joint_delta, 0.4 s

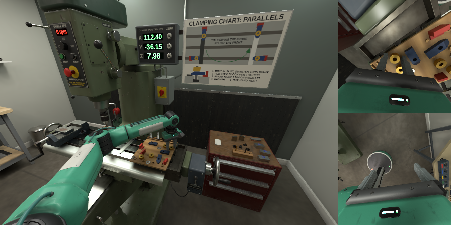R joints 162 71 -124 111 -57 115 -140, 393 -423 380, 0 0 -100, 0 -100 0, 110. L joints 73 48 -71 80 78 -94 88, 677 375 26, 1 0 -100, -86 51 -1, 39. Torso joints 677. Base. Head 32 24. Camera 133 49 553, 77 49 -41, 53 -85 0

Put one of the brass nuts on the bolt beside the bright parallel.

L500499500499500499500461 B500500500
